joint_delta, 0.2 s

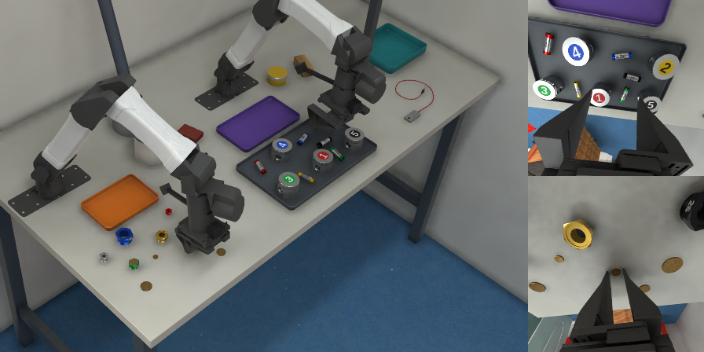R joints 18 30 90 52 92 15, 425 -177 13, 14 0 -99, -5 100 -1, 23. L joints 0 27 73 82 88 -3, 399 297 118, -3 -3 -100, 6 100 -3, 75. Camera 1273 -1006 1395, -45 56 -69, 72 69 9

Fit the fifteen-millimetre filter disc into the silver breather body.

R500500501498497498487
